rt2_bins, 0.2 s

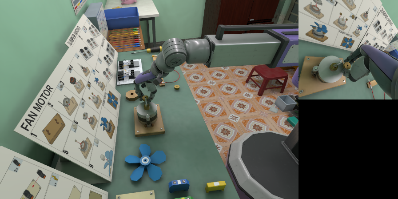R 814 -12 86, -1 2 -100, 83 -55 -1, 18, tips 14 31 121, 23 64 123, 6 64 123, -8 30 73, -16 31 64. Base. Camera 816 528 538, -2 -76 -65, -99 9 -7

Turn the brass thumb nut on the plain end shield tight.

0 128 128 128 127 127 67 246 127 124 130 129 129 128 128 130 128 128 128 128 128 128 128 128 128 128
